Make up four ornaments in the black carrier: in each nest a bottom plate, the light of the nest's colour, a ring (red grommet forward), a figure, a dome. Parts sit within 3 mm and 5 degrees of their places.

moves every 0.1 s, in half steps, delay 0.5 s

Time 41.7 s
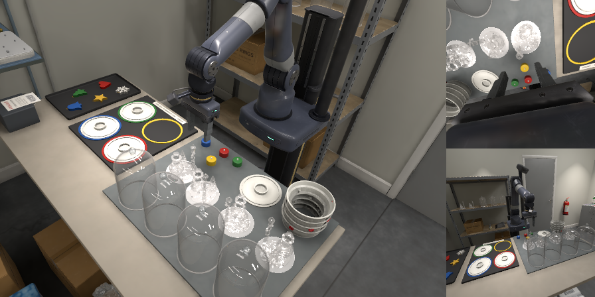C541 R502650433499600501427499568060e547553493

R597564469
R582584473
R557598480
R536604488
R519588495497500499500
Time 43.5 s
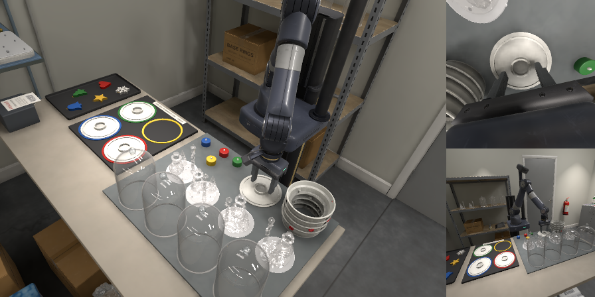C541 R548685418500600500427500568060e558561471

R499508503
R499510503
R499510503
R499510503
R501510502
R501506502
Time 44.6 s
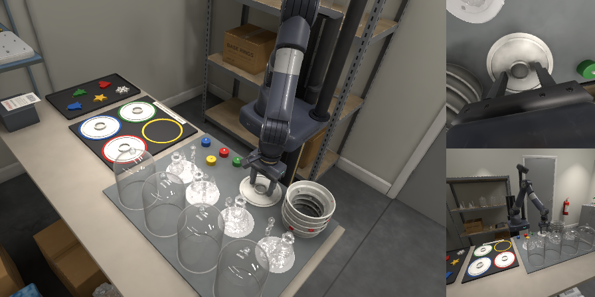C541 R548688419500600500427500568060e558563469

R500500500
hold
R501498502500500500460
R501498502500500500460
R499498503500500500460
R499498503500500500490
R499498503500500500490
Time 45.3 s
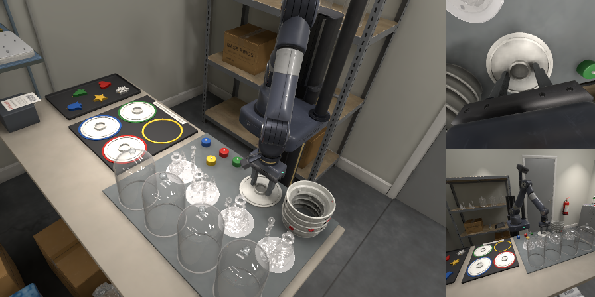C541 R548689419500600500427500568052e558563469

R501490502500500500490
R499478503
R497456503
R494434507
R484410515
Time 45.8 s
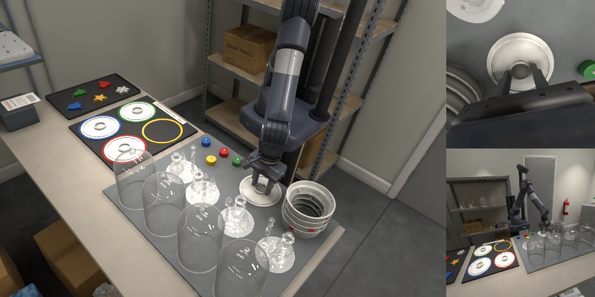C541 R548688419500600500427499568044e558563469

R471392524
R450394538
R432410552
R417430564
R408452574
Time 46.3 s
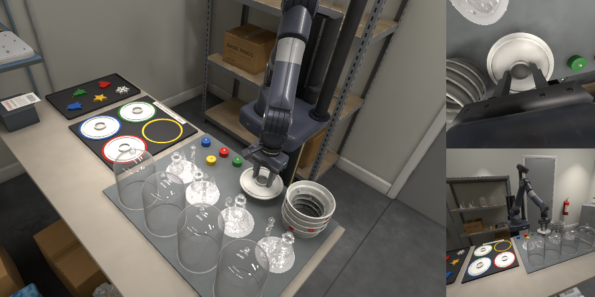C541 R547677419500600500427500568044e559559475

R402472578
R398488580
R396500581
R398506580
R398508580
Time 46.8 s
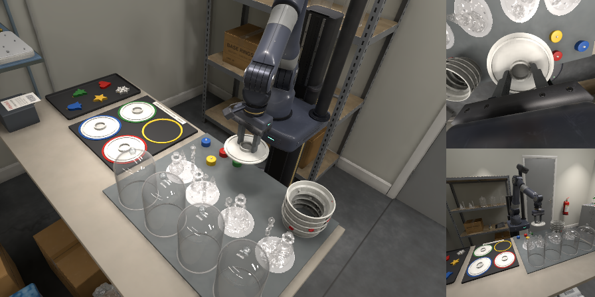C541 R528652434500600500427500568044e557549499

R396510581
R395512579
R397518578
R399528577
R401542577
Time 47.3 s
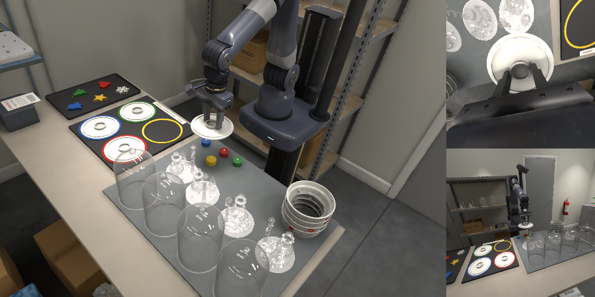C541 R500652455500600500427501568044e551549505

R410560571
R419576563
R438592550
R455602534
R477588518
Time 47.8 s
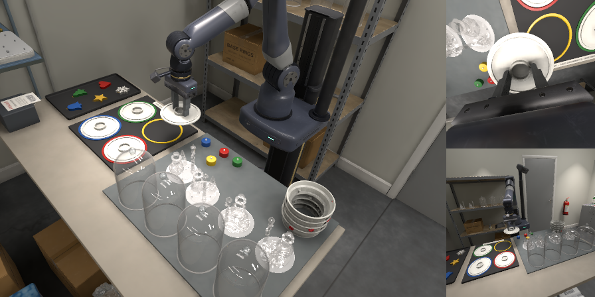C541 R475656473500600500427501568044e540551506

R492564507
R499534503
hold
hold
hold
